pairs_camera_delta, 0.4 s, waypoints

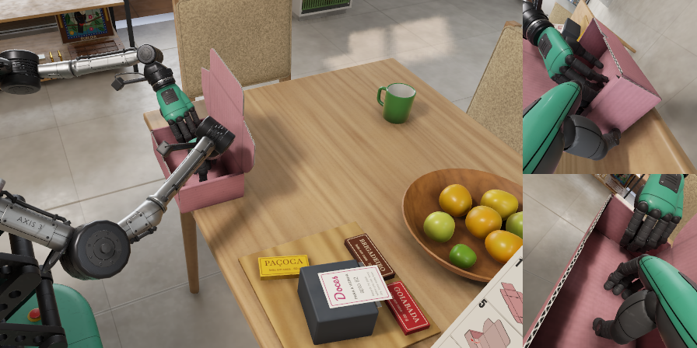R -145 5 1238, -3 75 66, -33 -63 70, 42, tips 15 17 124, 21 74 125, 4 75 125, -13 75 122, -28 78 109. L -201 -89 1333, 25 74 63, -38 -52 76, 10, tips 16 -39 122, 21 -65 124, 4 -65 124, -13 -65 121, -27 -65 110. Base. Camera 1591, 3 -76 -65

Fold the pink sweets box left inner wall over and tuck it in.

R: position x=+0 y=+8 z=+3 rotation rx=-0.7 ry=-0.1 rz=-0.1 grip=-1 thumb thumb_x=+0 thumb_y=+0 thumb_z=+0 index index_x=+0 index_y=-1 index_z=+0 little little_x=+0 little_y=+0 little_z=+0 | L: position x=+6 y=+3 z=-11 rotation rx=+4.2 ry=-2.4 rz=+0.6 grip=+6 thumb thumb_x=+0 thumb_y=+3 thumb_z=+0 index index_x=+0 index_y=-2 index_z=+0 middle middle_x=+0 middle_y=-2 middle_z=+0 ring ring_x=+0 ring_y=-1 ring_z=-1 little little_x=+0 little_y=-3 little_z=+0
